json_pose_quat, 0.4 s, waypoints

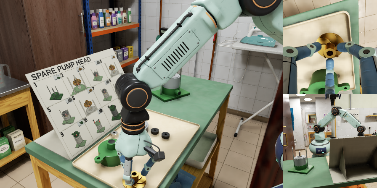R 405 406 832, -1 0 -100, 71 71 -1, 35, tips 0 -28 145, 21 13 145, -21 12 145. Base. Camera 147 805 1296, 46 -78 -42, -86 -51 1
{"arm": {"position": [0.405, 0.406, 0.832], "rotation": [0.002, -0.383, -0.924, 0.003], "gripper": 0.035, "thumb": [0.000, -0.028, 0.145], "index": [0.021, 0.013, 0.145], "middle": [-0.021, 0.012, 0.145]}, "base": [0.000, 0.000, 0.000]}

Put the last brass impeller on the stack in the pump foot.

{"arm": {"position": [0.405, 0.406, 0.830], "gripper": 0.033, "thumb": [0.000, -0.026, 0.146], "index": [0.023, 0.013, 0.146], "middle": [-0.023, 0.013, 0.146]}}
